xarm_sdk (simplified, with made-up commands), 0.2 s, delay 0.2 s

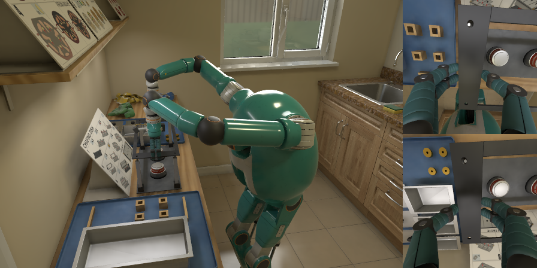R 380 -460 183, 3 1 -100, 25 97 2, 38, tips 0 -28 145, 12 27 146, -12 27 147. L 478 -95 184, 2 0 -100, -25 -97 0, 38, tips 0 29 145, 12 -27 147, -12 -27 147. Base. Camera 722 940 775, -36 -83 -43, -91 41 -1
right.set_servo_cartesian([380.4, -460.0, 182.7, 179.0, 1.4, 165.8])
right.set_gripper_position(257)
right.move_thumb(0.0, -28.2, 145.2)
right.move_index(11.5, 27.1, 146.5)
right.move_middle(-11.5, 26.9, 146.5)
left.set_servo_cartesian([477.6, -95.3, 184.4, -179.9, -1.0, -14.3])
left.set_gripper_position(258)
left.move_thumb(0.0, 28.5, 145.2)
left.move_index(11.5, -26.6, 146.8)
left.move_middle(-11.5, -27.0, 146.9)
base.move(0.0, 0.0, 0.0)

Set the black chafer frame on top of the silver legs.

right.set_servo_cartesian([380.5, -459.8, 175.9, 179.0, 1.4, 165.8])
right.set_gripper_position(159)
right.move_thumb(0.0, -16.7, 142.0)
right.move_index(11.5, 17.6, 144.1)
right.move_middle(-11.5, 17.5, 144.1)
left.set_servo_cartesian([477.1, -94.9, 177.4, -180.0, -1.0, -14.3])
left.set_gripper_position(157)
left.move_thumb(0.0, 17.0, 142.0)
left.move_index(11.5, -17.0, 144.6)
left.move_middle(-11.5, -19.7, 145.4)
